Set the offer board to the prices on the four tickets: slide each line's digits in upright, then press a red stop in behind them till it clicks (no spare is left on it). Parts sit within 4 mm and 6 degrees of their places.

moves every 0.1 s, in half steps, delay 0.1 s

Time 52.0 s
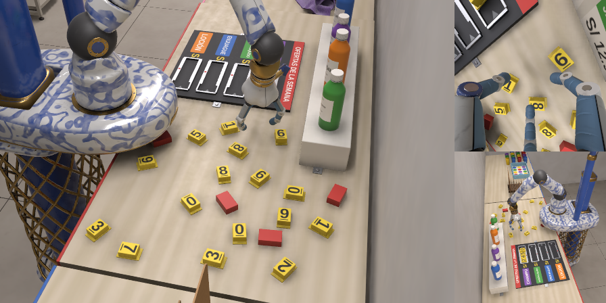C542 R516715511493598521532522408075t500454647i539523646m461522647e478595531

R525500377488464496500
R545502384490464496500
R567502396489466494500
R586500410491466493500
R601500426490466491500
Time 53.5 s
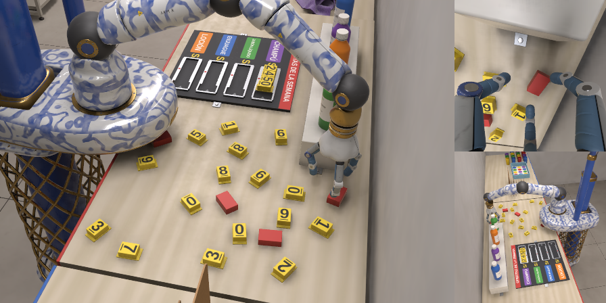C542 R560720466499600500585501447075t500455647i539523646m461522647e499624508

hold
R500502500
R500514496499498498500
R501528491499496498500
R501534491500496500500
R500534496
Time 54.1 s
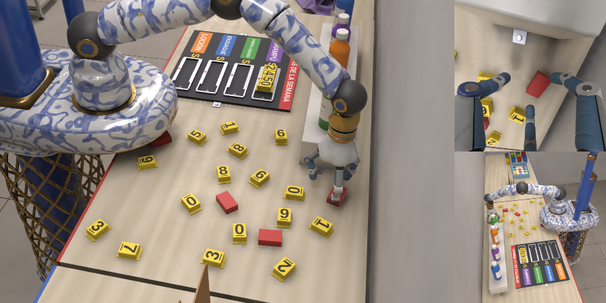C542 R560725465500600500586500449075t500455647i539523646m461522647e500627507

R500524500
R500512500
R500504500
hold
hold
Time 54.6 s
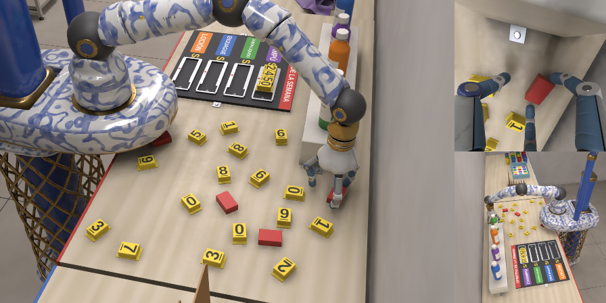C542 R560728465500600500586500449075t500455647i539523646m461522647e501629506

hold
Ri491494501m509495501
Ri492495502m508495502
Ri492495502m508495502
Ri491495501m510495501
Ri490495500m511494499
Ri488495499m512494498
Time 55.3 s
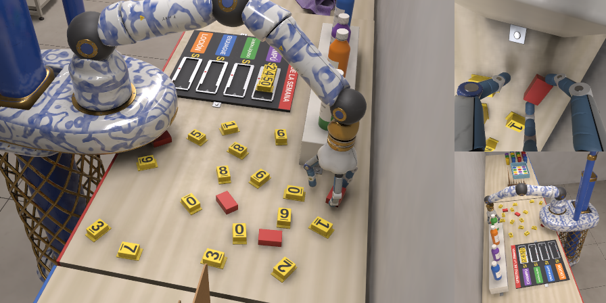C542 R560728465500600500586500449063t500455647i532517649m468517649e500629506

Ri488497498m511496498
Ri488498498m511499498
hold
hold
R494484500500498500500
R486466502500496500500
